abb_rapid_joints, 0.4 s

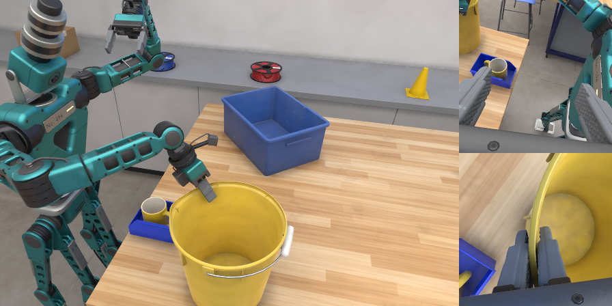R joints 103 30 -93 75 -95 75 -3, 629 -156 234, 44 8 -89, 68 -68 28, 13. L joints 95 60 -25 112 -41 90 -1, 264 169 496, 10 -84 -54, -99 -12 0, 94. Torso joints 263. Camera 829 -829 871, -17 80 -58, 98 22 1
T_ROB_R: MoveAbsJ [103.3,30.4,-92.9,74.6,-95.3,74.8,-2.7], vmax, fine, tool0;
T_ROB_R: g_MoveTo 12.5;
T_ROB_L: MoveAbsJ [94.6,60.0,-25.5,112.4,-40.8,90.4,-1.4], vmax, fine, tool0;
T_ROB_L: g_MoveTo 94.0;
Set_torso [263.5];

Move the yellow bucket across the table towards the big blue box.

T_ROB_R: MoveAbsJ [104.8,21.7,-90.0,69.3,-92.6,76.2,-8.5], vmax, fine, tool0;
T_ROB_R: g_MoveTo 0.5;
T_ROB_L: MoveAbsJ [94.7,60.0,-25.4,112.4,-40.8,90.3,-1.3], vmax, fine, tool0;
